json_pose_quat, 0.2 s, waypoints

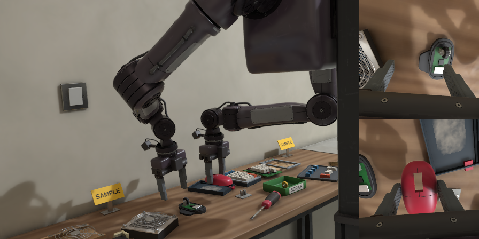R 414 -174 77, 0 0 -100, -10 -99 0, 57. L 451 14 80, -1 -13 -99, -11 -98 13, 79. Base. Camera -303 908 459, 62 -78 -13, -79 -62 -7
{"right": {"position": [0.414, -0.174, 0.077], "rotation": [0.000, -0.999, 0.050, 0.000], "gripper": 0.057}, "left": {"position": [0.451, 0.014, 0.080], "rotation": [0.067, 0.996, -0.058, -0.003], "gripper": 0.079}, "base": [0.000, 0.000, 0.000]}

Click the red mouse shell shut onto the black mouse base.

{"right": {"position": [0.426, -0.122, 0.076], "rotation": [0.005, -0.999, 0.051, 0.000], "gripper": 0.051}, "left": {"position": [0.448, 0.053, 0.084], "rotation": [0.137, 0.989, -0.057, -0.009], "gripper": 0.110}}
